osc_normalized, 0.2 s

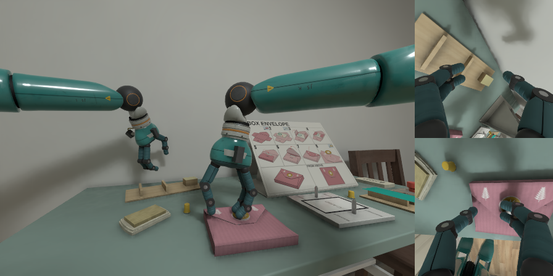R 496 32 45, -7 18 -98, 33 -92 -19, 40, tips 0 -20 149, 12 37 146, -12 37 146. L 695 273 110, 55 -12 -83, 80 -19 56, 67, tips 0 43 142, 12 -41 143, -12 -41 143. Base. Head 9 0. Camera 185 14 191, 99 15 0, 15 -99 0

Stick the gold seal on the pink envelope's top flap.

[0.000, 0.000, 0.000, 0.000, 0.000, 0.000, 0.33, 0.000, 0.000, 0.000, 0.000, 0.010, 0.004, 0.000, 0.008, 0.005, 0.000, 0.000, 0.000, 0.000, 0.000, 0.000, -0.07, 0.000, 0.000, 0.000, 0.000, 0.000, 0.000, 0.000, 0.000, 0.000, 0.000, 0.000, 0.000, 0.000, 0.000]
